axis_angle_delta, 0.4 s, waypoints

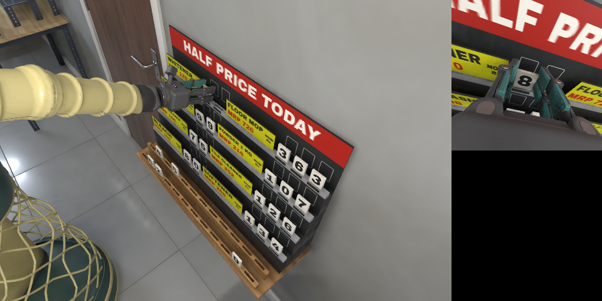R 735 422 381, 62 71 -33, 76 -65 0, 39. Base. Camera 939 -359 989, -11 66 -74, 99 17 -1

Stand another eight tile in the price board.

position: 0.1 0.1 -0.3; rotation: -0.96 0.12 -0.24 0.6; gripper: 5.4
base: 0.0 0.0 0.0
